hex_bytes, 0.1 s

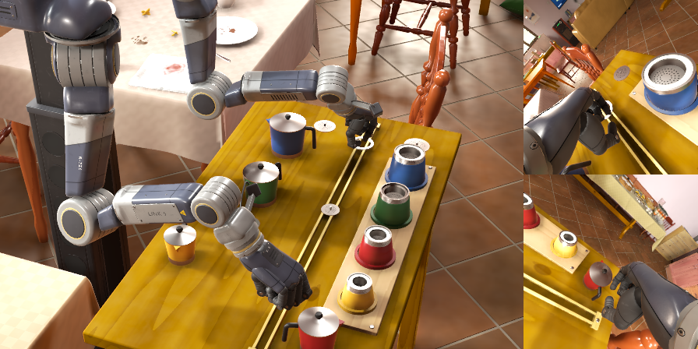R 36 1046 1057, 0 100 0, 94 0 -35, 5, tips 18 32 106, 18 62 108, 7 43 74, -10 40 66, -21 39 60. L 240 1102 1652, 0 100 0, -64 0 -76, 6, tips 17 -32 107, 18 -63 108, 6 -43 74, -10 -40 66, -21 -39 60. Base. Camera 1159, 0 59 81, 100 0 0

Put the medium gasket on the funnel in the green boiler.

800800800800800800F1D80080080080080080080080080080080080080080080079873185D8137EC6D9F08800800800800800800800800800800800800800800800800800800
